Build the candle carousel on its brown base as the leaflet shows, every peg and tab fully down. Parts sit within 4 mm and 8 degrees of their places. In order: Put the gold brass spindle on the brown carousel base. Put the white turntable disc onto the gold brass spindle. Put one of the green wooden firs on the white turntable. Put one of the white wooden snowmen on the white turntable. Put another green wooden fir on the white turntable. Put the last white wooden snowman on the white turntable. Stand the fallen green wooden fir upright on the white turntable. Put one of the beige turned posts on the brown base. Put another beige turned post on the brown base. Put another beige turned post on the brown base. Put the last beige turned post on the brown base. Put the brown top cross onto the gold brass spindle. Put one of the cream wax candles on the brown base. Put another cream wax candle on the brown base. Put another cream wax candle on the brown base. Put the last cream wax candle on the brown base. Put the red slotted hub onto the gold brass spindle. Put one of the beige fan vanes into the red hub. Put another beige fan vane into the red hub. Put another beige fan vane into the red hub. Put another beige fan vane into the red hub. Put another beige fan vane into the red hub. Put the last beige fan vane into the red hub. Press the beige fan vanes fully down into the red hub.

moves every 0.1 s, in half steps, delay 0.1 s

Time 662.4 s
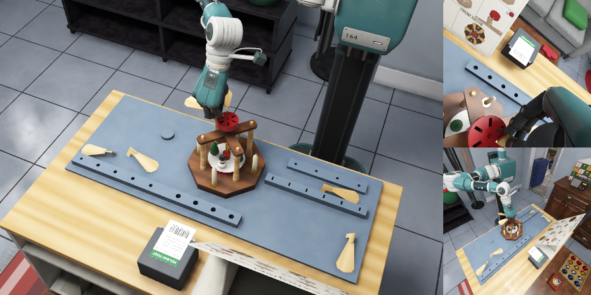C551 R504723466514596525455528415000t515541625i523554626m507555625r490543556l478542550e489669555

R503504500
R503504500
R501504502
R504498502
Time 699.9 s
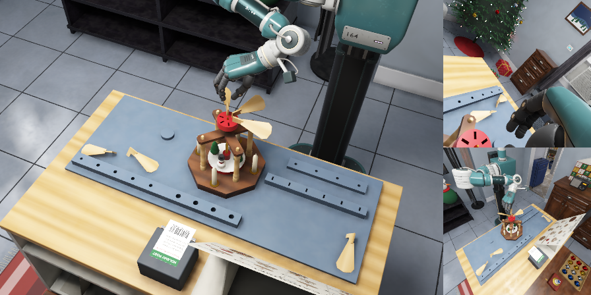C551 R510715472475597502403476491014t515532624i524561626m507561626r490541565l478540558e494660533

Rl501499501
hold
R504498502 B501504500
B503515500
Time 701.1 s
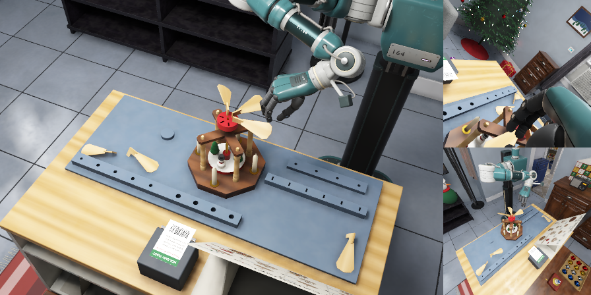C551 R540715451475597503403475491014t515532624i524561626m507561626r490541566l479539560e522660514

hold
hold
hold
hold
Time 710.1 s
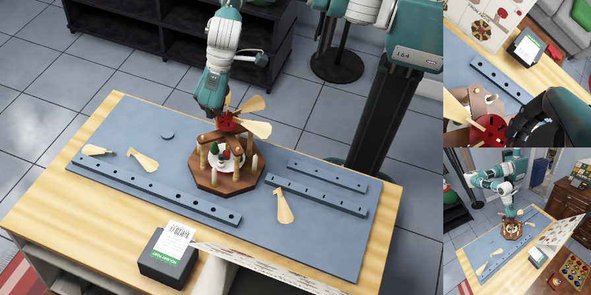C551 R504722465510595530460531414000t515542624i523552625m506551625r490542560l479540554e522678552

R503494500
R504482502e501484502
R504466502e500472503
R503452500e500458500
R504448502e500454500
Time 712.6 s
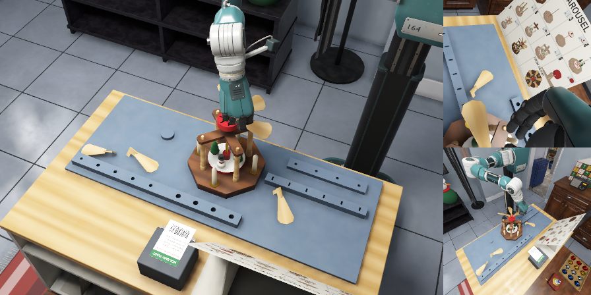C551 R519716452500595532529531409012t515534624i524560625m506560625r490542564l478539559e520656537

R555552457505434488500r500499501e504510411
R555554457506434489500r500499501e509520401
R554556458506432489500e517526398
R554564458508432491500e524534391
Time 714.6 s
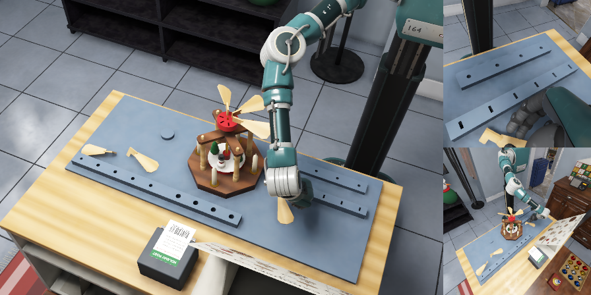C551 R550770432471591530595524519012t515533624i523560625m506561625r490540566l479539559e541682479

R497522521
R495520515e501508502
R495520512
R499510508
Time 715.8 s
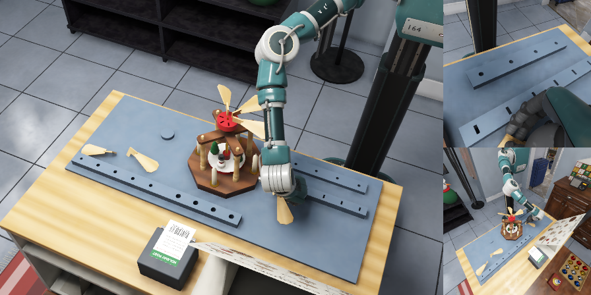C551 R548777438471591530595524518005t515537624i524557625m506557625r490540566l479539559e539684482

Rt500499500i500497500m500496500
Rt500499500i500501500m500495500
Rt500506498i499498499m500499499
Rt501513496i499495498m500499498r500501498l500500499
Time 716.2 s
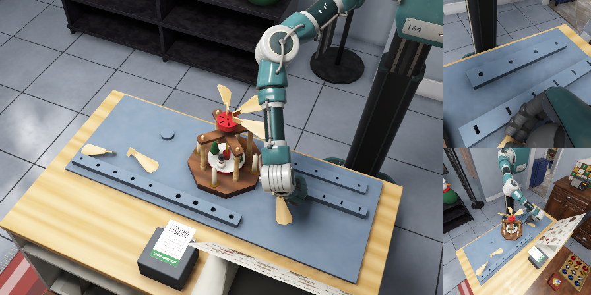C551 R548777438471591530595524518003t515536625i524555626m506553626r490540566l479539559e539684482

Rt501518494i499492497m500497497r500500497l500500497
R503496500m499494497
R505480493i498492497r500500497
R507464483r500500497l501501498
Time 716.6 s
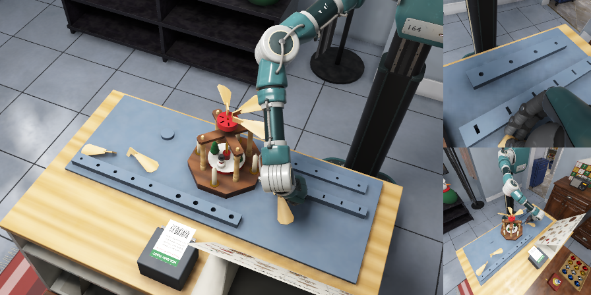C551 R548777438471591531595524518000t515540624i524555625m506555625r490540563l479539557e539684482

R507456475t502514495l501501498
R509462471r500500497l501501498
R506476479l500500498
hold
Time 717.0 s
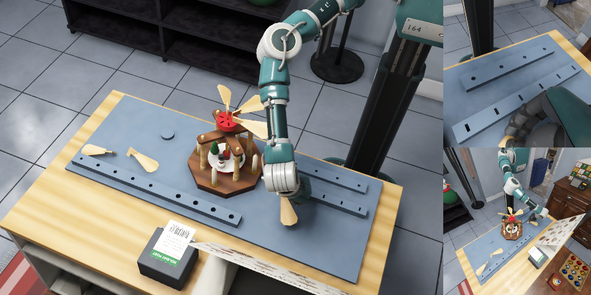C551 R549769432472591530595524519000t515540624i524554625m506555625r491540560l479540554e540681480

Rr499501498l500500498
hold
hold
Rr500501499l500501499
R503488500500502500500
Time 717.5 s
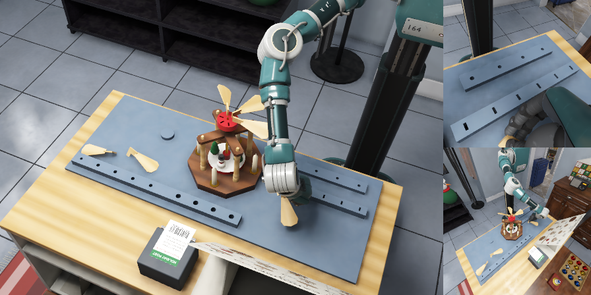C551 R549769432472591530595524519000t515540624i524554625m506555625r490541557l479540552e541681479

R500468503500504500500
R489448502497516500500i498492497r500501499l500501499e479468516
R471440504496534501500
R457434506494552500500
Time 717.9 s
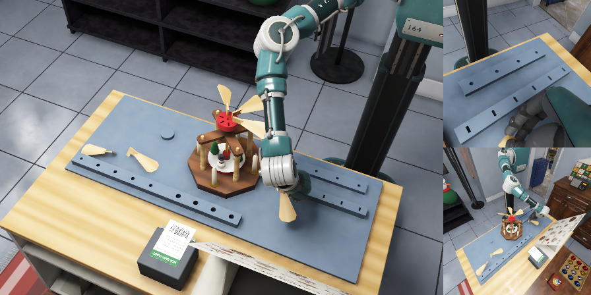C551 R547761432474591532597524510000t515540624i523554625m506554625r490542556l478541551e538677481

R448428508493562498500
R444422506492566499500
R444422506491566502500e463462564
R444422506491566502500e469460567
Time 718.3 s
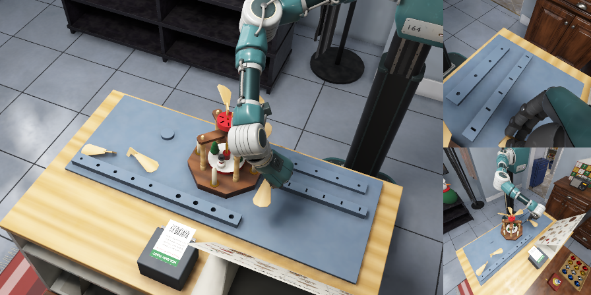C551 R536746433490593536591523466000t515540624i523554625m506554625r490542556l478542551e529670494

R446422508491568502500e471462568
R444424509493568504500
R445430513494566505500
R449434521494566505500
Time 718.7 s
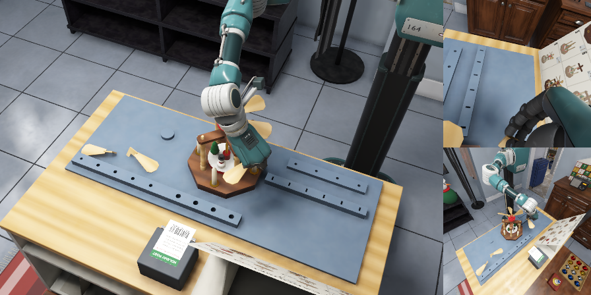C551 R524730434505595532564522426000t515540624i523554625m506554625r490542556l478542551e523661509

R452444534494566505500
R456456550495568507500
R459466562497568508500e497486603
R464476574497566508500
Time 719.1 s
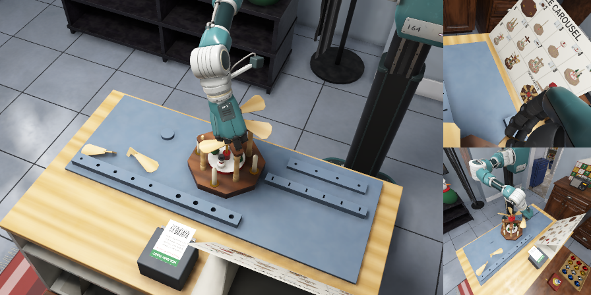C551 R514720442515596524521521404000t515540624i523554625m506554625r490542556l478542551e520657528

R466484583498566507500
R467490587498566507500
R470494585498564507500
R480506565500550506500
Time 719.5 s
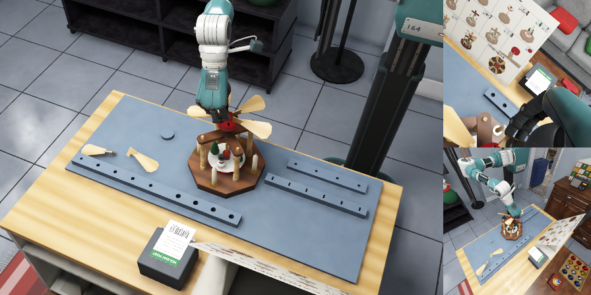C551 R506716459519597514474519405000t515540624i523554625m506554625r490542556l478542551e522658551

R489528536501528504500
R498532513501510502500
R503520503
hold
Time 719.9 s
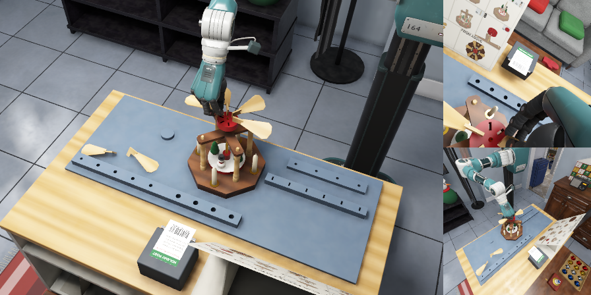C551 R504721465520597511456519412000t515540624i523554625m506554625r490542556l478542551e525662561

R503498503
hold
R501500502t503519493i498489496m500491496r500501500
R501504502501502502500t504521492m500491495
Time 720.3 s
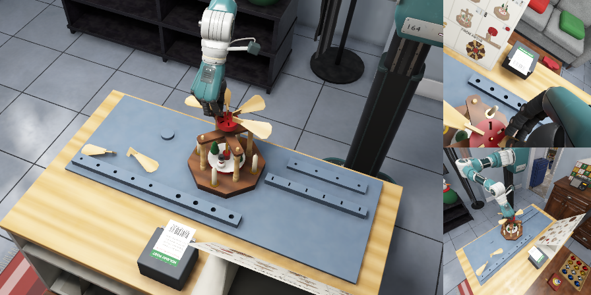C551 R504721465520597511457519412000t515540624i523554625m506554625r490542556l478542551e525662561

R501506502
R503504503m499491495
R503502503
R501502502
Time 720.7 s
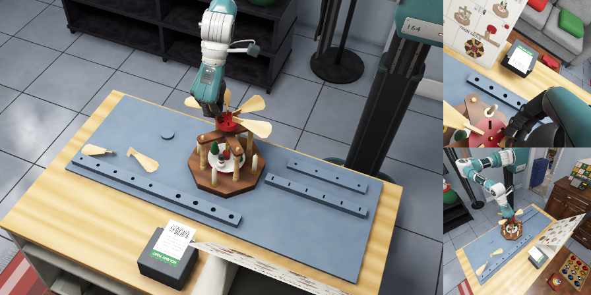C551 R503723466520597511456519412000t515540624i524554625m506554625r490543556l478542551e525662561

R503504500
R503504500
R504498502
hold
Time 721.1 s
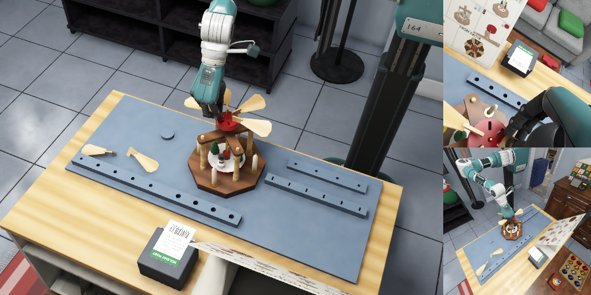C551 R503723466520597511456519412000t515540624i524554625m506554625r490543556l478542551e525662561

hold
hold
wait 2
R503498500498500501500
R502498496
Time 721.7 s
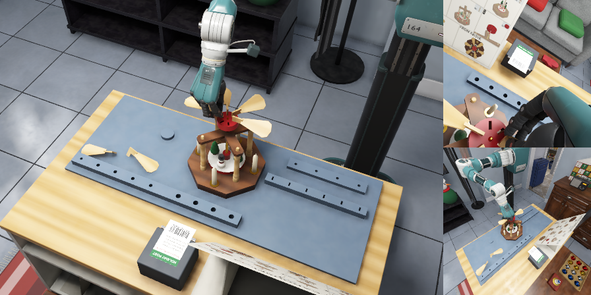C551 R503723466520597511456519412000t515540624i524554625m506554625r490543556l478542551e525662561

R502498493497498500500
R502500493497498500500
R503500497493498504500
R505500503485498508500t503521491i497488495
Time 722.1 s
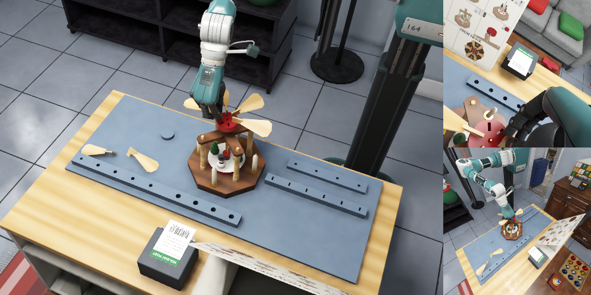C551 R503723464519598509457517412000t515540624i524554625m506554625r490543556l478542551e524662560

R507500508480496510500
R508502512476496513500
R508502512478496511500
R508502509480498510500
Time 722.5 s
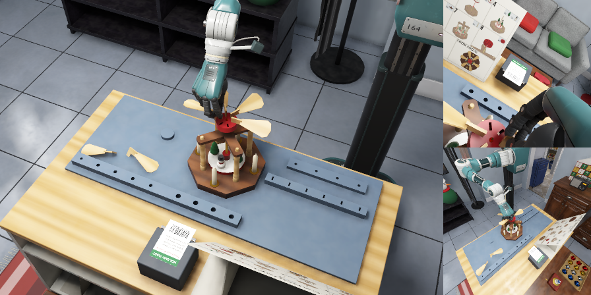C551 R503723465511599495458501409000t515540624i523554625m506554625r490543556l478542551e527664567

R509502508481498511500
R509502508482498513500
R508502509484500512500
R508504509487502509500
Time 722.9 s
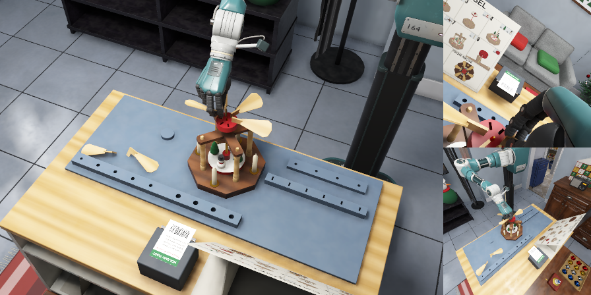C551 R504723466504598482460485410000t515540624i523554625m506554625r490543556l478542551e531666574

R507506508492500507500
R507510505498500501500
R503512503
R501514502503500495500
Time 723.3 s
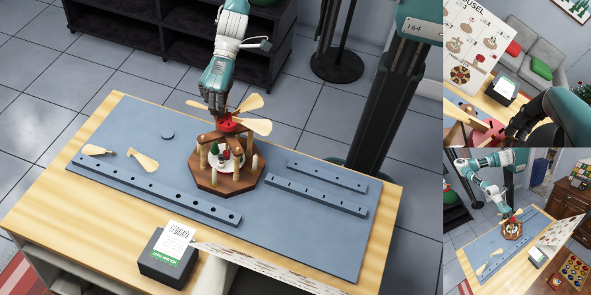C551 R505724468500597477460479411000t515540624i523554625m506554625r490543556l478542551e533667578

R500512500502498493500
R500512500499498493500
R503510500
R503498500501500502500
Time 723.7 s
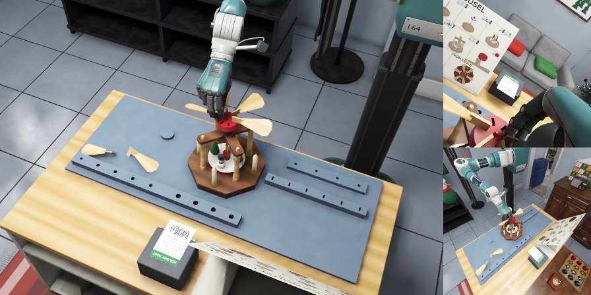C551 R504726467505597477460481411000t515541624i523554625m506554625r490543556l478542551e533666577

R504498499
hold
hold
hold
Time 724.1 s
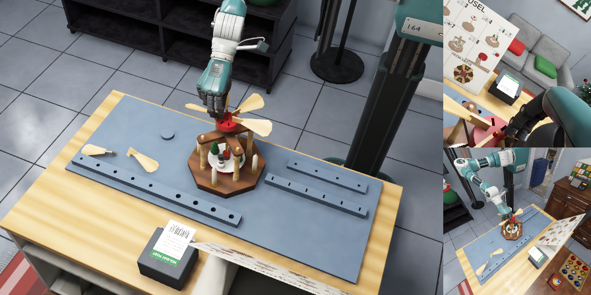C551 R504726467504597478460481410000t515541624i523554625m506554625r490543556l478542551e533666577

hold
Rt503516494i498490496m500493497
R504500502501500502500t501506498i499496499m500497499
Rt500499500i500501500m500501500
Rt500499500i500501500
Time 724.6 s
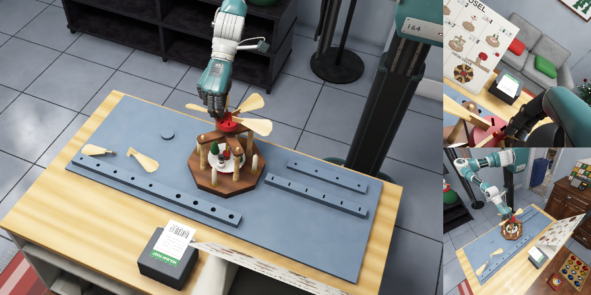C551 R505726468503598478460482410000t515540624i524554626m506555625r490543556l478542551e533666577

Rt500499500i500502500m500502500
Rt500498500i500502500m500502500
Rt500495500i500506500m500505500r500500501l500500501
R504498499t500494500m500505500r500497503l500498504
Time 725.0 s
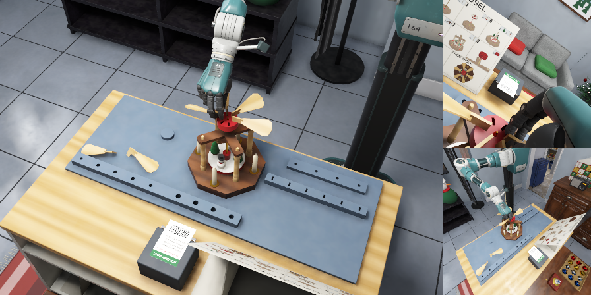C551 R505726468503598479460482410005t514538624i524557626m506557625r490543556l478542551e533666577

Rm500503500r500498506l500499503
Rt501497500r500499504l501498505
R503496500r500500503l501500503
R504480502r500500502l500500503
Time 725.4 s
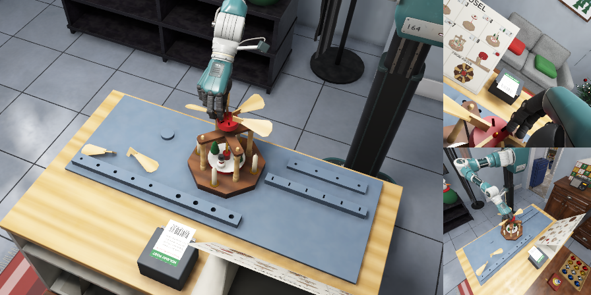C551 R505726467503598479460482410014t515532624i524562626m506561625r490541561l478540555e533666577

R504460502l500500502
R504448502r500500502
R503448500r500500502l500500501
R503464500l500500501
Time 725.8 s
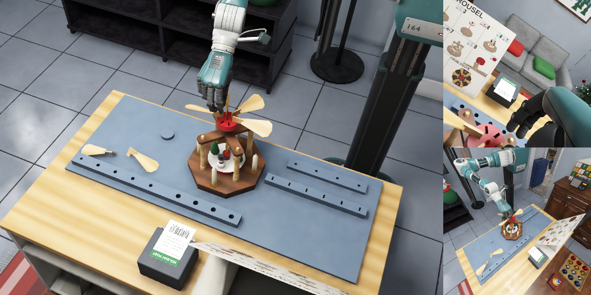C551 R505718468503598479460482410015t515532624i524562626m506561625r490541564l478540558e533666578

Rr500500502
hold
Rl501499501
hold
B500498500
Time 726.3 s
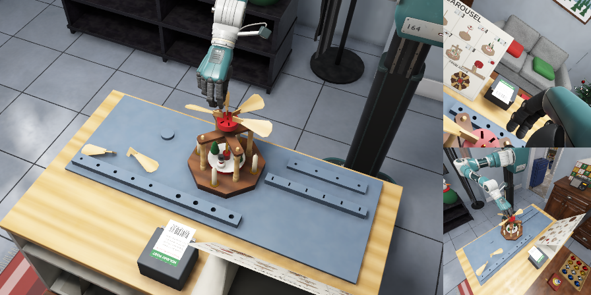C551 R505715468503598479460482410015t515532624i524562626m506561625r490541566l479539559e534666578

B499493500
R503498500 B499487500
B499482500
B498477500
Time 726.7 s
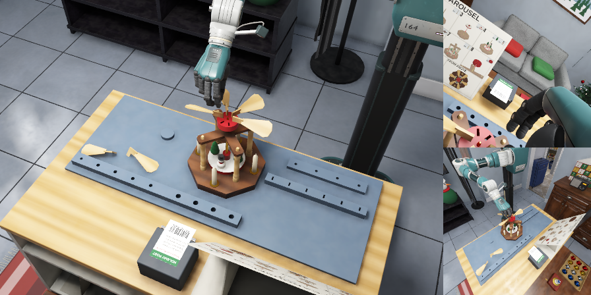C551 R502715469503598479460482410015t515532624i524562626m506561625r490541566l479539560e531666580

B498472500
B497467500
B497464499
B497460499
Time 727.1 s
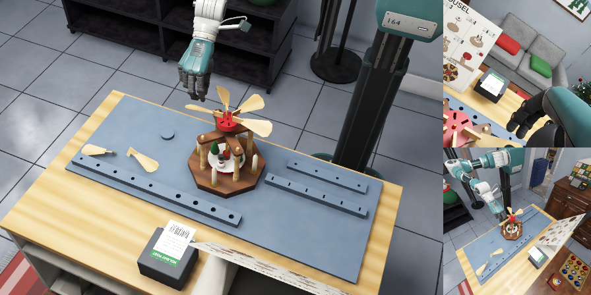C551 R491715475503598479460482410015t515532624i524562626m506561625r490541566l479539560e521666585

B497458500
B497455500
B496453500
B496452499
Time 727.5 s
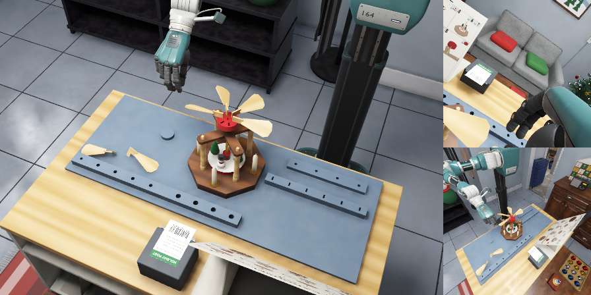C551 R475715484503598479460482410015t515532624i524562626m506561625r490541566l479539560e506666594

B496452500
B496452500
B496452500
B497453499
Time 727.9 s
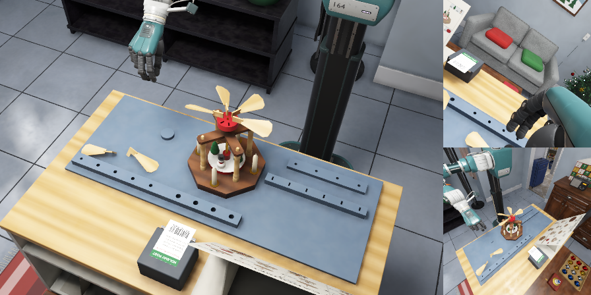C551 R457715494503598479460482410015t515532624i524562626m506561625r490541566l479539560e488666604

B497455499
B497458500
B497461500
B497465500
